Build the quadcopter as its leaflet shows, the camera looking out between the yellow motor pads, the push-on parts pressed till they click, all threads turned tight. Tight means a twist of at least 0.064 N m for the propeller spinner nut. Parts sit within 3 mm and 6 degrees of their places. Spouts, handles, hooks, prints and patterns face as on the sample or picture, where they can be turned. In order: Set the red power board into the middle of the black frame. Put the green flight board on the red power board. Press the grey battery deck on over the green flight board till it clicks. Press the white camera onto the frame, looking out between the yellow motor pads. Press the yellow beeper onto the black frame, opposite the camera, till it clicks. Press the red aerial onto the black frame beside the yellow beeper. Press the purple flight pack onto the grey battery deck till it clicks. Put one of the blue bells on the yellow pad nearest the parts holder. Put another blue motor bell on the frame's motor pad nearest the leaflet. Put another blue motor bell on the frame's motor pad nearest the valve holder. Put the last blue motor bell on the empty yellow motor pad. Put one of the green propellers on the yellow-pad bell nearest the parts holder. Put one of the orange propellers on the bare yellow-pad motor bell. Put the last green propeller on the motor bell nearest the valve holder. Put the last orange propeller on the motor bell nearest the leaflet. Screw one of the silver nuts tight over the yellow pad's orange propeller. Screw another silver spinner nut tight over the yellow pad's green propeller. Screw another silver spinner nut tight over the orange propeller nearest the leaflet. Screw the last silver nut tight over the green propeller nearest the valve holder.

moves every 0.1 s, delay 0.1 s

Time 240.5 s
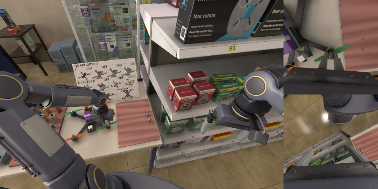C545 R568601301500600500403500522110e582538224 L447663347500600500600500493018e416550299

L500499499500500500500
hold
hold
hold
L500499499500478500500
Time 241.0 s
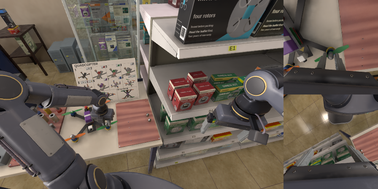C545 R568601301500600500403500522110e582538224 L447663347500600500600500493025e416550299

L500499499500457500500
L500499499501447500500
L500500499501446500500
L500500499500446500500
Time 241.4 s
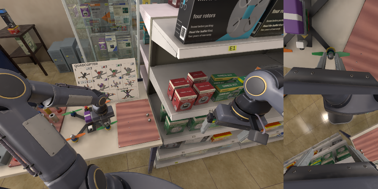C545 R568601301500600500403500522110e582538224 L447663347500600501582500558025e419548299

L500499499500446500500
L500499499500447500500
L500499499500446500500
L500499499500447500500
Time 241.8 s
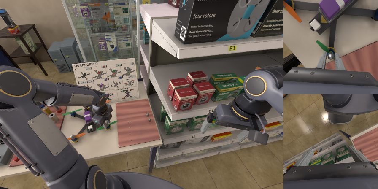C545 R568601301500600500403500522110e582538224 L447663347500600500517500599025e423546300

L500499499500447500500
L500499499500447500500
L500499499500447500500
L500499499500446500500
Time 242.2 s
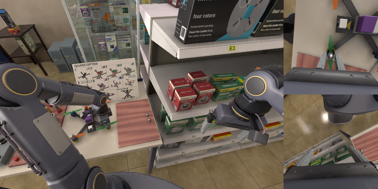C545 R568601301500600500403500522110e582538224 L447662347500600500442500582025e427545300

L500499499500447500500
L500499499500446499500
L500500499501447500500e505498500
L500500499500447500500
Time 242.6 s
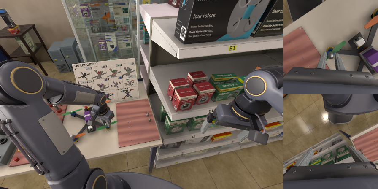C545 R568601301500600500403500522110e582538224 L447662347500600500402500518025e430544300

L500500498500447500500
L500499499500447500500
L500499499500448500500
L500499499500446500500
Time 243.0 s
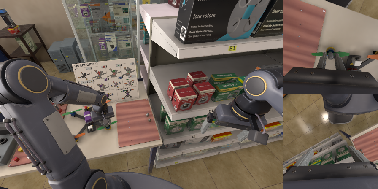C545 R568601301500600500403500522110e582538224 L447663347500600500417500444025e434542300

L500499499500446500500
L500499499501446500500
L500499499501447500500
L500499498500447499500
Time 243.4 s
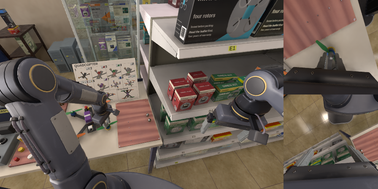C545 R568601301500600500403500522110e582538224 L447662347500600500490500400025e439541300

L499499499500447499500
L499500499500446500500
L500500499500450500500
L500499499500468500500
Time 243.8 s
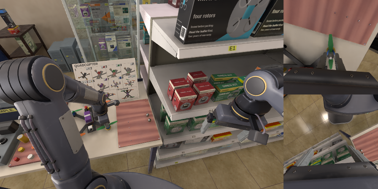C545 R568602301500600500403500522110e582538224 L447663347500600500554500416025e444540301

L500499499500488500500
hold
L500500499500500500475
hold
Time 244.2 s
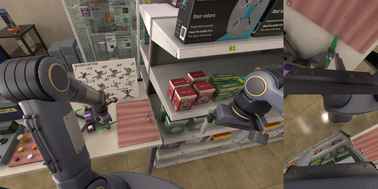C545 R568601301500600500403500522110e582538224 L447662347500600500563500422025e445540301

L500499499
hold
hold
hold
L500499499500522500500
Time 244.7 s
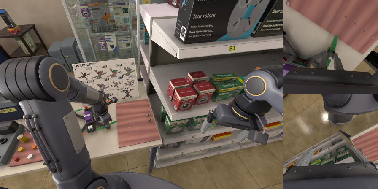C545 R568601301500600500403500522110e582538224 L447663347500600500563500422018e445540301

L500499499500544500500
L500499499500554500500
L500499499500553500500
L500499499501553500500
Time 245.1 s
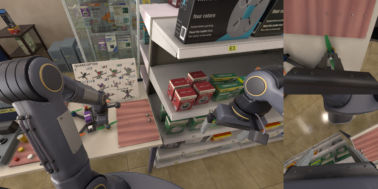C545 R568601301500600500403500522110e582538224 L447663347500600500498500400018e440541300

L500499499501553500500
L500499499500553500500
L500499499500553500500
L500499499500553500500
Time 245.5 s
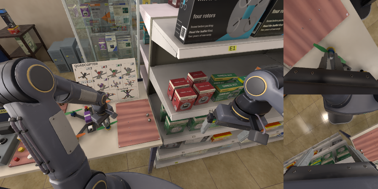C545 R568601301500600500403500522110e582538224 L447663347500600500428500430018e435542300

L500499499500552500500
L500499499500553500500
L500499499500553500500
L500499499500554500500
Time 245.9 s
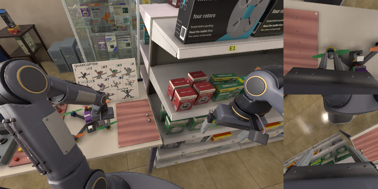C545 R568601301500600500403500522110e582538224 L447663347500600500400500500018e431543300

L500499499500553500500
L500499499500553500500
L500499499501554500500e488504499
L499499499501553500500
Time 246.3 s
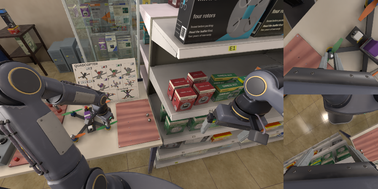C545 R568602301500600500403500522110e582538224 L447663347500600500436500577018e427545300

L499499499500554500500
L500499499500553500500
L500499499500553500500
L500499499500554500500
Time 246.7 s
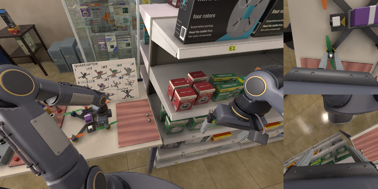C545 R568602301500600500403500522110e582538224 L447663347500600500498500600018e423546300

L500499499501554500500
L500499499501553500500
L500499499500554500500
L500499499500554500500
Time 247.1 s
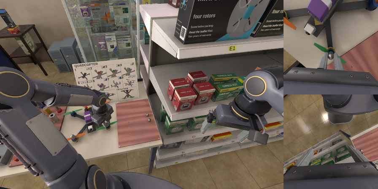C545 R568602301500600500403500522110e582538224 L447663347500600500576500565018e420548300

L500499499501553500500
L500499499501553500500
L500499499500549500510
L500499499500532500507
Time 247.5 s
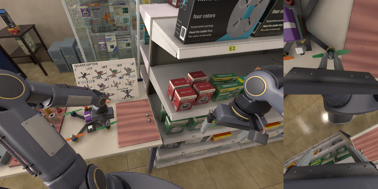C545 R568602301500600500403500522110e582538224 L447663347500600500600500505018e416550300

hold
L500499499500502500500
hold
hold
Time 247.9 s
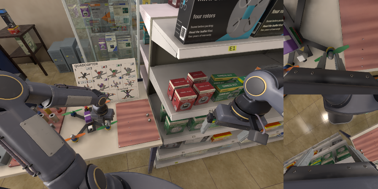C545 R568602301500600500403500522110e582538224 L447663347500600500600500494025e416550300

hold
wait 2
L500499499501478500500
L500499499501457500500
L500499499500447500500
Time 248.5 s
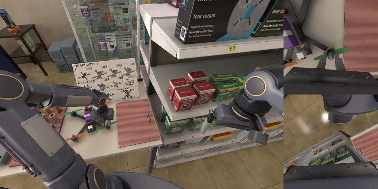C545 R568602301500600500403500522110e582538224 L447663347500600501597500524025e418549299

L500499499500447500500
L500499499500447500500
L500499499500447500500
L500499499500446500500
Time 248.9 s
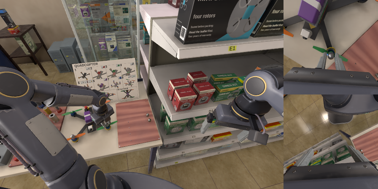C545 R568602301500600500403500522110e582538224 L447663347500600500552500585025e421547300

L500499499500447500500
L500500499500446500500e505498500
L500499499500446500500
L500499499500445500500
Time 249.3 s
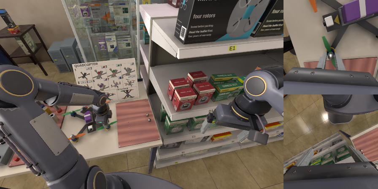C545 R568601301500600500403500522110e582538224 L447663347500600500478500597025e424546300

L500499499500446500500
L500500499500447500500
L500499499500447500500
L500499499500447500500
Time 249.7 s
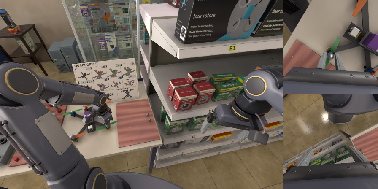C545 R568601301500600500403500522110e582538224 L447662347500600500415500552025e428544300

L500499499501447500500
L500500499501447500500
L500499498500446500500
L500499499500446499500
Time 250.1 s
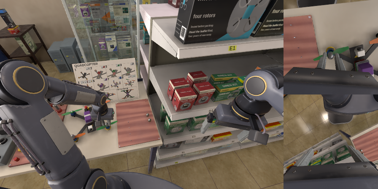C545 R568601301500600500403500522110e582538224 L447662347500600500403500477025e432543300

L500499499500447499500
L500500499500446500500
L500500499500446500500
L500499499500446500500
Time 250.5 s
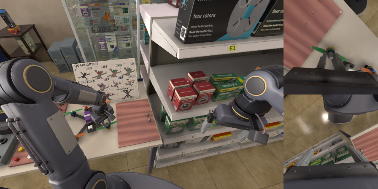C545 R568601301500600500403500522110e582538224 L447663347500600500446500416025e436542300

L500499499500446500500
L500499499500446500500
L500499499500447500500
L500499499500448500500e510498501
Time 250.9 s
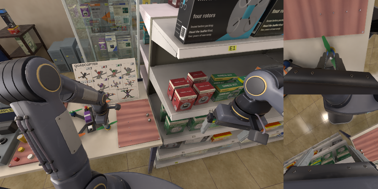C545 R568601301500600500403500522110e582538224 L447662347500600500522500402025e442541300

L500499499501451500500
L500500499501468500500
L500500499500487500500
hold
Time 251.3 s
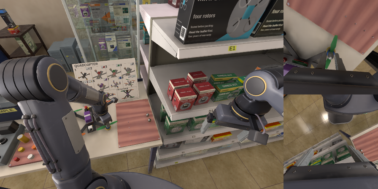C545 R568602301500600500403500522110e582538224 L447663347500600500564500423025e445540301

L499499499500500500475
hold
hold
hold
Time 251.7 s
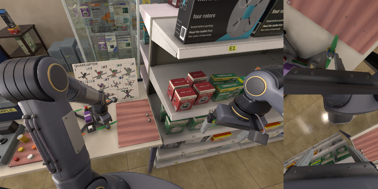C545 R568602301500600500403500522110e582538224 L447662347500600500564500423018e445540301

hold
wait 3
L500499499500522500500
L500500499500544500500
L500500499500555500500
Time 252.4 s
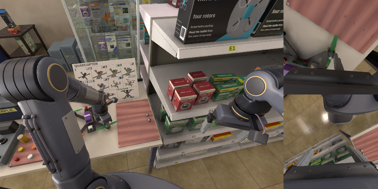C545 R568602301500600500403500522110e582538224 L447662347500600500547500412018e442541301

L500499499500555500500
L500500499500554500500
L500500499500554500500
L500499499500554500500
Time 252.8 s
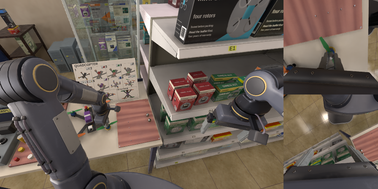C545 R568602301500600500403500522110e582538224 L447663347500600500470500405018e437542300

L500499498500554500500
L500499498500553500500
L500500498500553500500
L500499499500554500500
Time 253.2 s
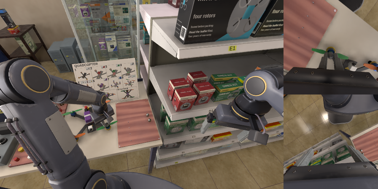C545 R568602301500600500403500522110e582538224 L447663347500600500411500454018e433543300

L500499499500555500500
L500499499500554500500
L500500499500554500500
L500499499500554500500
